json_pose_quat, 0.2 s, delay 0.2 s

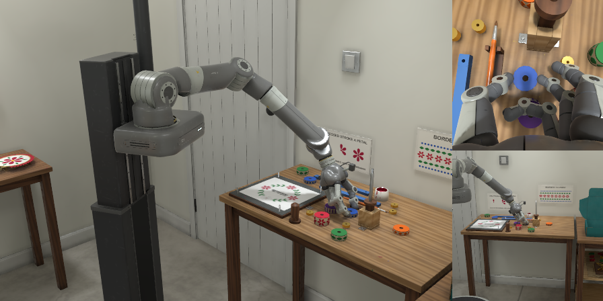R 629 376 28, 49 -21 -85, -39 -92 0, 47, tips 0 -41 176, 30 55 178, 0 29 179, -30 -25 119. Base. Camera 861 -1340 853, -37 87 -33, 93 38 -3
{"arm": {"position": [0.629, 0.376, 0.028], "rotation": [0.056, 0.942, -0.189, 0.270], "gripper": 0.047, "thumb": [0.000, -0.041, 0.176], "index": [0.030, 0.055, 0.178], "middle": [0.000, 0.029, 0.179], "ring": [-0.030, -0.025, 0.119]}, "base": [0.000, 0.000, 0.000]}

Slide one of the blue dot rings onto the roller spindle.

{"arm": {"position": [0.629, 0.376, 0.044], "gripper": 0.025, "thumb": [0.000, -0.031, 0.175], "middle": [0.000, 0.017, 0.175]}}
